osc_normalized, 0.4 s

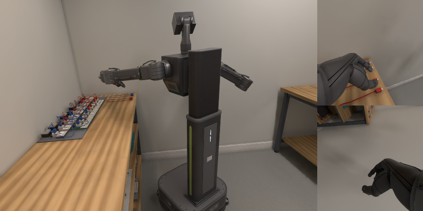R 344 -497 137, 51 -52 -68, 78 61 12, 17, tips 13 19 104, 13 60 105, 5 36 62, -8 34 55, -18 33 50. L 621 190 132, -34 -61 -72, -87 50 0, 14, tips 12 -20 104, 12 -58 105, 5 -37 62, -9 -34 55, -18 -33 50. Base. Camera -838 796 526, 79 -51 -36, -56 -83 -6

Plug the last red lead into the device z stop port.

[0.001, 0.002, 0.001, 0.000, 0.000, 0.000, 0.60, 0.000, 0.000, 0.000, 0.000, 0.000, 0.000, 0.000, 0.000, 0.000, 0.000, 0.000, 0.000, 0.000, 0.000, 0.000, 0.013, -0.009, -0.388, 0.000, 0.000, 0.000, 0.64, 0.000, 0.000, 0.000, 0.000, 0.000, 0.000, 0.000, 0.000, 0.000, 0.000, 0.000, 0.000, 0.000, 0.000, 0.000, 0.000, 0.000, 0.000]
